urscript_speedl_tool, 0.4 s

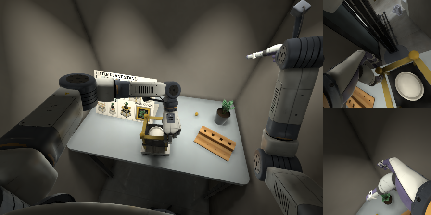R 386 247 486, -20 57 80, 97 0 24, 96, tips 15 -12 123, 21 106 124, 4 106 125, -13 107 122, -28 104 102. L 25 560 318, -1 100 1, -5 -1 100, 30, tips 14 -24 124, 24 -69 126, 6 -69 125, -10 -41 66, -21 -39 59. Base. Camera 1568, 0 75 66, 100 0 0

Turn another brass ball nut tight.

speedl(in_tool([0.000, 0.000, 0.000, 0.00, 0.00, 0.00]), a=5) # right
rq_move(0) # right
set_thumb([0.000, 0.000, 0.000]) # right
set_index([0.000, 0.000, 0.000]) # right
set_middle([0.000, 0.000, 0.000]) # right
set_ring([0.000, 0.000, 0.000]) # right
set_little([0.000, 0.000, 0.000]) # right
speedl(in_tool([0.003, -0.001, 0.000, 0.01, 0.01, -1.89]), a=5) # left
rq_move(176) # left
set_thumb([0.000, 0.000, 0.000]) # left
set_index([0.000, 0.000, 0.000]) # left
set_middle([0.000, 0.000, 0.000]) # left
set_ring([0.000, 0.000, 0.000]) # left
set_little([0.000, 0.000, 0.000]) # left
set_base([0.000, 0.000, 0.000])
